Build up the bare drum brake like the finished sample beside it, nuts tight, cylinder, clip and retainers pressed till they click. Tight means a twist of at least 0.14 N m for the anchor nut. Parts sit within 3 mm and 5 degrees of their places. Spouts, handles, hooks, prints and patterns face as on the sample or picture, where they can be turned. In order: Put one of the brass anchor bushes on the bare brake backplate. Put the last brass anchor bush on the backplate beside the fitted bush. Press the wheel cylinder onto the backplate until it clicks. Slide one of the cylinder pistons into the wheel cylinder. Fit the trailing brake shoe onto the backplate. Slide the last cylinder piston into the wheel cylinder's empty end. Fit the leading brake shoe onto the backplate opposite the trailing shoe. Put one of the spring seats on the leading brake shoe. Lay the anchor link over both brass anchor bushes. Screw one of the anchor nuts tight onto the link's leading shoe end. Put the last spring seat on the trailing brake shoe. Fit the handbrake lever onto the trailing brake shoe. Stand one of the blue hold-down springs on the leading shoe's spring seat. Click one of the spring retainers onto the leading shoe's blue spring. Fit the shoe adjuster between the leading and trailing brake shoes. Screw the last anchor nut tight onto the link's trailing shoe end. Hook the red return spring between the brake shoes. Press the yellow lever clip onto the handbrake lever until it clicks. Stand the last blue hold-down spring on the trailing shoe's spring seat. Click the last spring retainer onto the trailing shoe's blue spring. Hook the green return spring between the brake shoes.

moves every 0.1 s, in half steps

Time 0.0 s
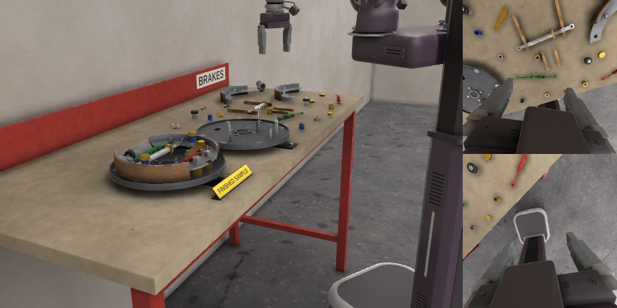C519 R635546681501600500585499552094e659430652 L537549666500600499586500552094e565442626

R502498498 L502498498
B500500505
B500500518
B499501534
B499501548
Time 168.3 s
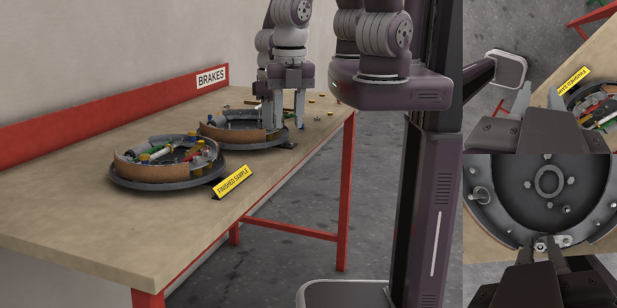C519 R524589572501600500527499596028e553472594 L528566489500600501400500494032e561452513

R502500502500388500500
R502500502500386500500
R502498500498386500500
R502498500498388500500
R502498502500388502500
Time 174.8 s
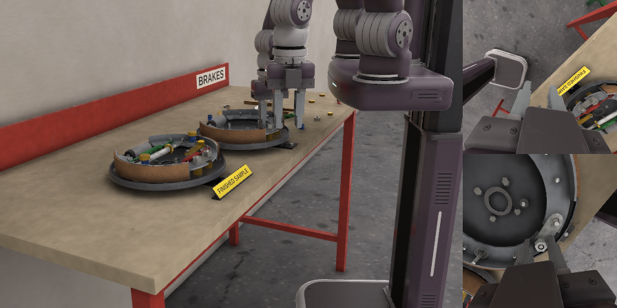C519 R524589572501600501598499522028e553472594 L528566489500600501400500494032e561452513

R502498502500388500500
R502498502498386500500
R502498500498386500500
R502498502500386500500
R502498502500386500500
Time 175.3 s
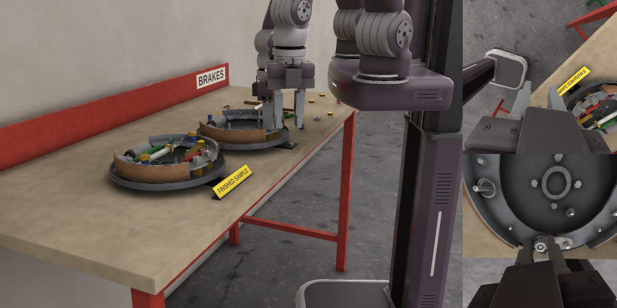C519 R524589572501600500515499599028e553472594 L528566489500600501400500494032e561452513

R502500502500386500500
R502500502500388502500
R502498500498388502500
R502498500498386500500
R502498502500386500500
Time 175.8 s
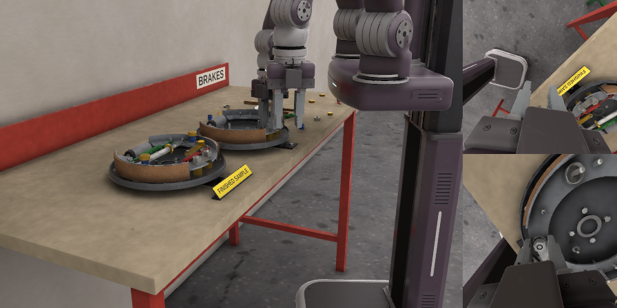C519 R525589572501600500419501559028e553472594 L528566489500600501400500494032e561452513

R502498502500388500500
R502498502500388500500
R500498502500386502500
R502498502498386502500
R502498502498386500500
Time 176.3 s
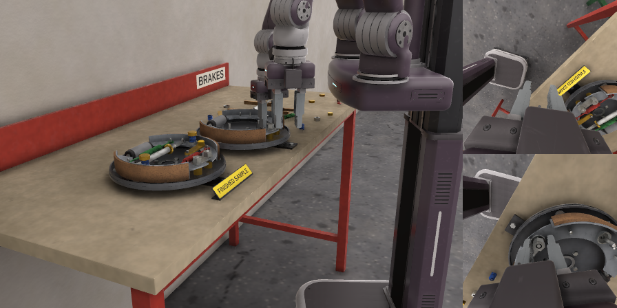C519 R524589572501600500410501456028e553472594 L528566489500600501400500494032e561452513

R502500502500388500500
R502500502500388502500
R502498500498386502500
R502498500500412500486
R502498502500460500500
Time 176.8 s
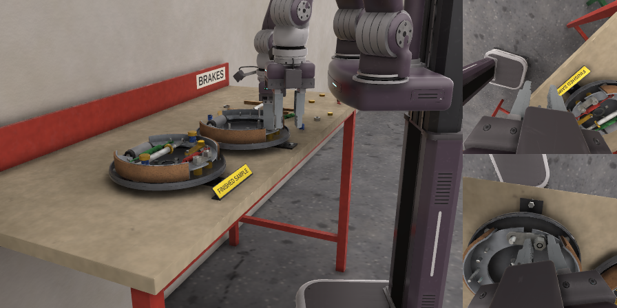C519 R524589572501600501490501401020e553472594 L528566489500600501400500494032e561452513

hold
hold
R502498502500526500500
R502498502500572500496
R502498502500602500500
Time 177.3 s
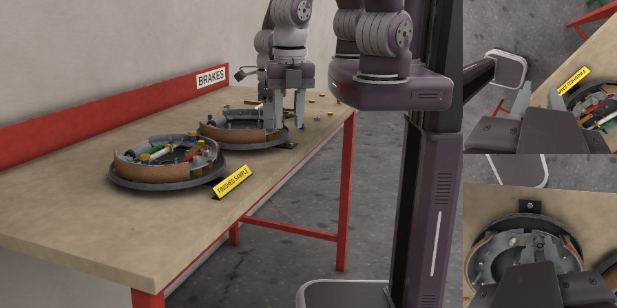C519 R524589572501600501469501405018e553472594 L528566489500600501400500494032e561452513

R502498502500612500500
R502498500500614500500
R500498500502612500500
R500498500502612500500
R500498500500614500500
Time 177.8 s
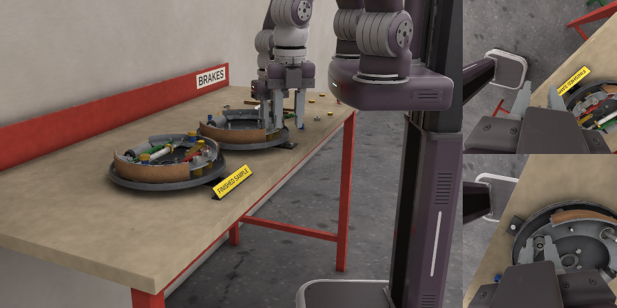C519 R525589572501600501404501472018e553472594 L528566489500600501400500494032e561452513

R498498500500614500500
R498498500500612500500
R498498500500612500500
R496498500500614500500
R496498500500614502500
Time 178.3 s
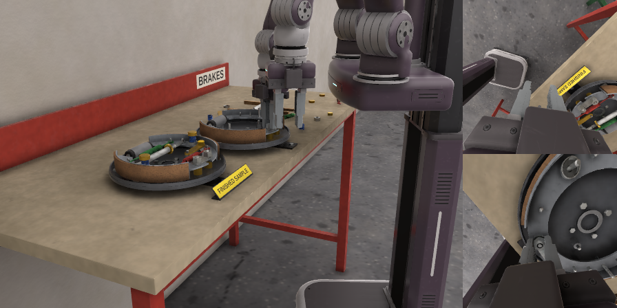C519 R525589572502600501439500580018e553472594 L529566489500600501400500494032e561452513

R496498500500612502500
R496498502500612500500
R494498501500614500500
R494498501502614502500
R496498504502612502500
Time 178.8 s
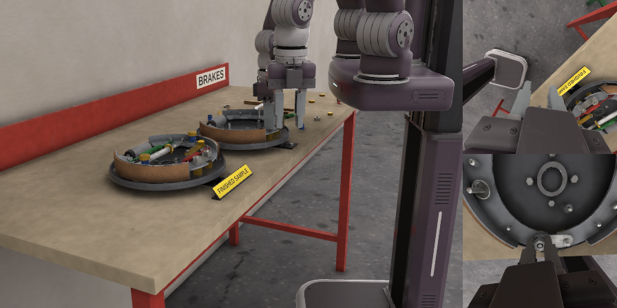C519 R525589572501600501542499591018e553472594 L529566489500600501400500494032e561452513

R496498504500612502500
R496498504500614500500
R495498506502614500500
R495498506502614500500
R497498506502612500500
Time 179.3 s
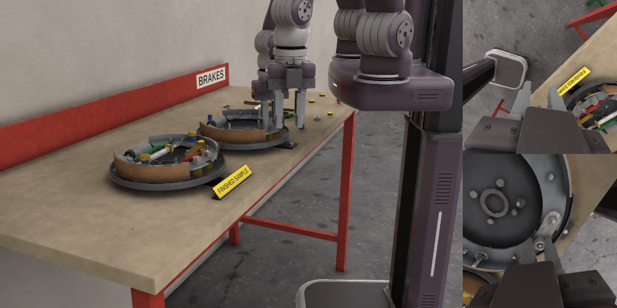C519 R525590571501600500600499504018e553472594 L529566489500600501400500494032e561451513

R497498506502612500500
R499498506502588500500
R499498506502542500500
hold
hold
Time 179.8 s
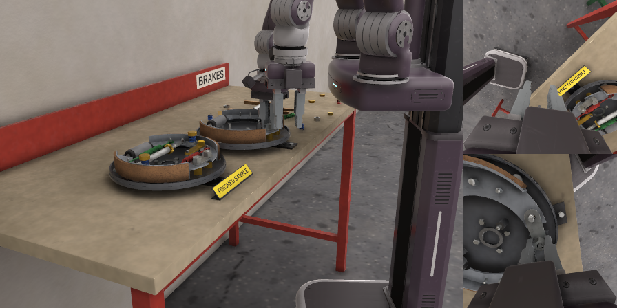C519 R525590571501600500584499446018e553472594 L528566489500600501400500494032e561451513

R502498502500500500500
hold
hold
hold
R502498502500500500500
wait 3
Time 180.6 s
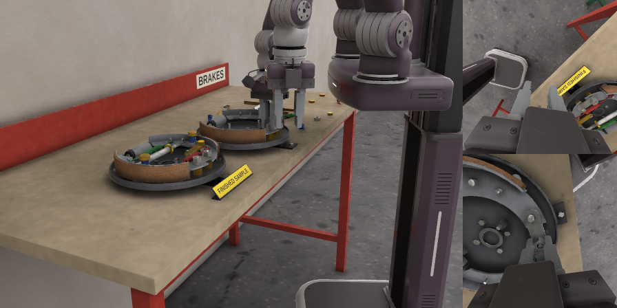C519 R525590571501600500584499445018e553472594 L528566489500600501400500494032e561452513

R502498502500500500510
hold
hold
R502498502500468500500
R500500504500420502500
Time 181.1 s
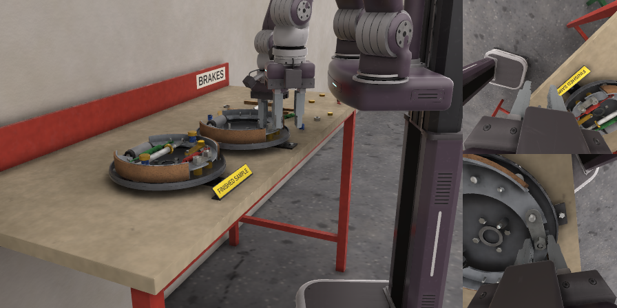C519 R525589572501600500589499454028e553472594 L528566489500600501400500494032e561452513

R500500504500394502500
R502498504500388500500
R502498502500386500500
R502498502500386500500
R502498502500386500500
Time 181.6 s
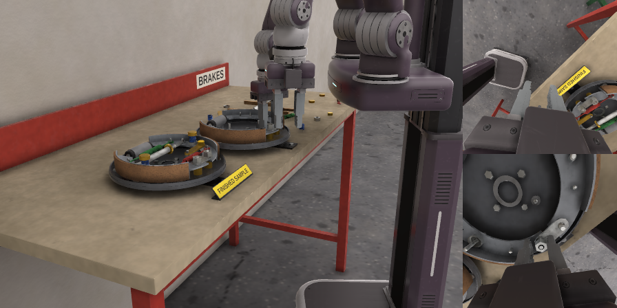C519 R524590572501600501584499555028e553472594 L528566489500600501400500494032e561452513

R502498500498386500500
R502498500498388500500
R502498502500388500500
R502498502500386502500
R502498502498386500500
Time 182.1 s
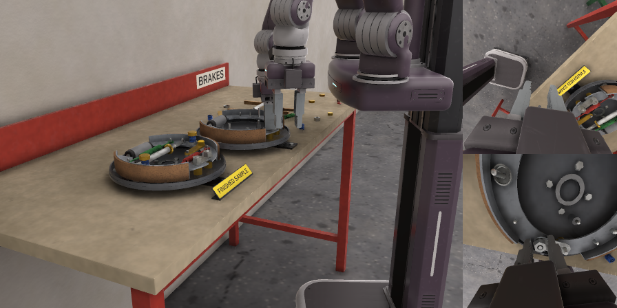C519 R524589572501600501490499599028e553472594 L528566489500600501400500494032e561452513

R502498502500388500500
R502500502500388500500
R502500502498386500500
R502498502498386500500
R502498502500386502500
